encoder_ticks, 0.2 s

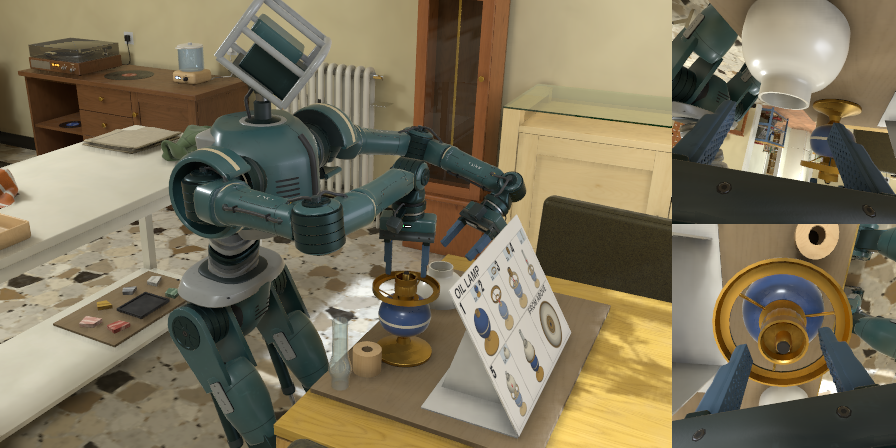R joints 95 19 -89 106 -85 91 159, 383 -10 213, 0 0 -100, -95 -31 0, 62. L joints 59 67 -70 83 -52 96 73, 383 308 135, -39 -67 -62, 87 -50 -1, 85. Torso joints 380. Base. Camera 939 -1313 894, -45 81 -38, 87 49 0
3128,2261,1038,3252,1086,3086,3859,62,2722,2805,1255,2990,1461,3137,2884,85,380,0,0,2048

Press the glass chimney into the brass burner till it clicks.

3144,2299,1055,3279,1108,3104,3850,58,2722,2805,1255,2991,1461,3136,2885,85,380,0,0,2048
